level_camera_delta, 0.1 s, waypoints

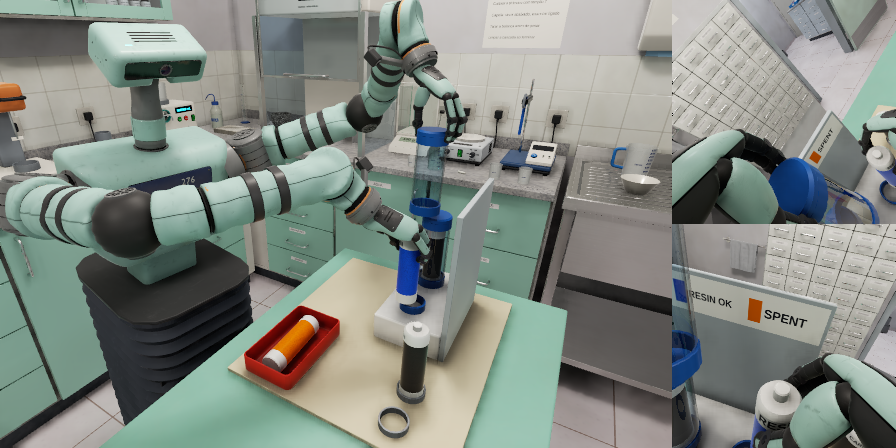R 131 336 618, 34 84 42, 77 1 -63, 31, tips 13 15 105, 18 59 105, 3 59 106. L 174 153 714, 0 100 0, -69 0 73, 50, tips 12 -7 104, 18 -70 105, 3 -70 106. Base. Camera 536, 0 42 91, 100 0 0

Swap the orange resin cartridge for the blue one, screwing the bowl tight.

R516498520500496499485t502522495i499489497m501491497 L500500500500499500485t502473495i499517498m501509498 B500500500
